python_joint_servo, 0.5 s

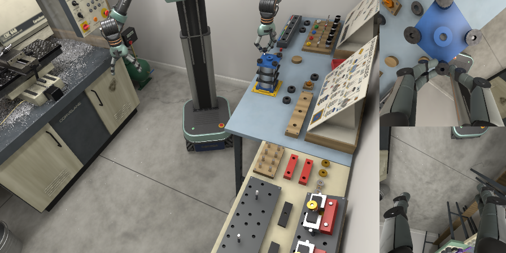R joints 7 40 118 45 -111 -70, 438 -361 1097, 12 2 -99, 0 100 2, 126, tips 0 -75 146, 12 74 147, -12 74 147. L joints -13 60 125 59 -96 134, 351 378 1061, 0 -1 -100, 24 -97 0, 19, tips 0 20 145, 12 -17 146, -12 -17 147. Torso joints 892. Base. Camera 1573 85 1866, -67 -11 -74, 1 99 -15
right.servo_j([0.122, 0.706, 2.060, 0.793, -1.932, -1.230])
right.gripper.move(0.126)
right.move_thumb(0.000, -0.075, 0.146)
right.move_index(0.012, 0.074, 0.147)
right.move_middle(-0.012, 0.074, 0.147)
left.servo_j([-0.220, 1.048, 2.186, 1.023, -1.674, 2.345])
left.gripper.move(0.019)
left.move_thumb(0.000, 0.020, 0.145)
left.move_index(0.012, -0.017, 0.146)
left.move_middle(-0.012, -0.017, 0.147)
torso.move(0.892)
base.move(0.000, 0.000, 0.000)

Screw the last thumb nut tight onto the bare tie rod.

right.servo_j([0.124, 0.702, 2.058, 0.789, -1.935, -1.232])
left.servo_j([-0.214, 0.975, 2.158, 0.951, -1.699, 2.300])
left.gripper.move(0.004)
left.move_thumb(0.000, 0.011, 0.142)
left.move_index(0.012, -0.010, 0.144)
left.move_middle(-0.012, -0.008, 0.144)
